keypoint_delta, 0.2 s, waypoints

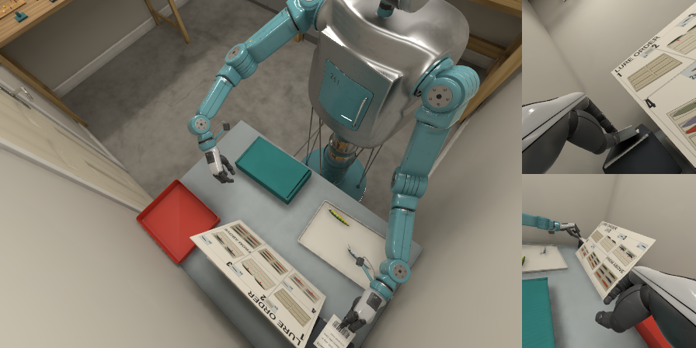R -204 867 378, 42 90 -15, -4 -14 -99, 8, tips 16 30 124, 15 63 125, 7 44 74. L 153 891 -109, -57 61 -55, 36 79 50, 0, tips 15 -38 124, 18 -48 124, 6 -44 63. Base. Camera 1005, -10 91 40, 99 11 0

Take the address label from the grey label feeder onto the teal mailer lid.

R500500500500500495500501504t500500500i500500500m500500500 L501487502499499500499499500t502490496i501504498m500500500 B500500500
